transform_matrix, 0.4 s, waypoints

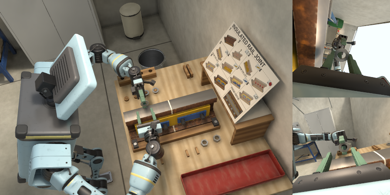R 486 -50 264, 0 100 1, 100 0 0, 60. L 494 11 261, 2 -100 0, 1 0 100, 40. Base. Camera 456 -765 1316, 4 61 -79, 97 -22 -12
right matrix: 0.002 1.000 0.002 0.486 -0.006 -0.002 1.000 -0.050 1.000 -0.002 0.006 0.264; gripper: 0.060
left matrix: 1.000 0.013 0.016 0.494 0.016 0.005 -1.000 0.011 -0.013 1.000 0.004 0.261; gripper: 0.040
base: 0.000 0.000 0.000

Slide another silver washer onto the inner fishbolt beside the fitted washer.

right matrix: 0.002 1.000 0.001 0.497 -0.006 -0.001 1.000 0.002 1.000 -0.002 0.006 0.259
left matrix: 1.000 0.013 0.015 0.494 0.015 0.003 -1.000 0.011 -0.013 1.000 0.003 0.261; gripper: 0.029
